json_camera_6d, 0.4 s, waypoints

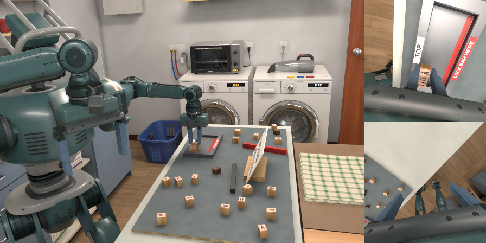R -175 74 679, 7 94 33, -76 26 -59, 110. L 55 85 1413, 6 95 32, 96 4 -29, 25. Base. Camera 1456, -7 -94 -33
{"right": {"position": [-0.175, 0.074, 0.679], "rotation": [0.642, 0.211, -0.737, -0.763, 0.260, -0.591], "gripper": 0.110}, "left": {"position": [0.055, 0.085, 1.413], "rotation": [0.289, -0.320, 0.902, 0.956, 0.042, -0.291], "gripper": 0.025}, "base": [0.000, 0.000, 0.000]}

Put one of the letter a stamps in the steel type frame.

{"right": {"position": [-0.175, 0.075, 0.679], "rotation": [0.642, 0.211, -0.737, -0.763, 0.260, -0.591], "gripper": 0.110}, "left": {"position": [0.054, 0.090, 1.413], "rotation": [0.289, -0.322, 0.901, 0.955, 0.040, -0.292], "gripper": 0.040}, "base": [0.000, 0.000, 0.000]}
